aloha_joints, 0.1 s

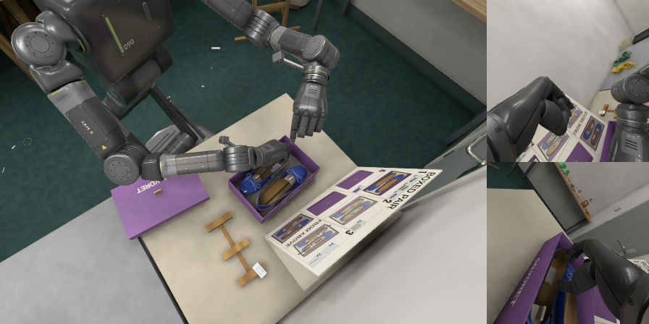R joints 46 14 -50 73 66 -50 -51, 559 31 72, 31 16 -94, 18 96 22, 45, tips 15 17 124, 24 77 125, 6 78 126, -10 41 64, -22 39 58. L joints 58 17 -32 74 89 -59 -43, 599 -4 314, 22 -57 -79, -28 74 -61, 0, tips 21 -44 80, 18 -48 125, 6 -44 74, -10 -40 66, -23 -39 60. Torso joints 351. Base. Camera 688 -354 902, -24 35 -91, 81 59 1
[1.019, 0.290, -0.567, 1.293, 1.550, -1.022, -0.748, 0.00, 0.021, -0.044, 0.080, 0.018, -0.048, 0.125, 0.006, -0.044, 0.074, -0.010, -0.040, 0.066, -0.023, -0.039, 0.060, 0.804, 0.245, -0.865, 1.273, 1.146, -0.867, -0.894, 0.47, 0.015, 0.017, 0.124, 0.024, 0.077, 0.125, 0.006, 0.078, 0.126, -0.010, 0.041, 0.064, -0.022, 0.039, 0.058, 0.351, 0.000, 0.000, 0.000]

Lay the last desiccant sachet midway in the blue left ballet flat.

[1.018, 0.290, -0.567, 1.293, 1.550, -1.022, -0.747, 0.00, 0.021, -0.044, 0.080, 0.018, -0.048, 0.125, 0.006, -0.043, 0.075, -0.010, -0.040, 0.066, -0.023, -0.039, 0.059, 0.842, 0.261, -0.855, 1.337, 1.132, -0.927, -0.821, 0.49, 0.015, 0.016, 0.124, 0.024, 0.078, 0.125, 0.006, 0.077, 0.125, -0.010, 0.041, 0.066, -0.022, 0.039, 0.059, 0.351, 0.000, 0.000, 0.000]
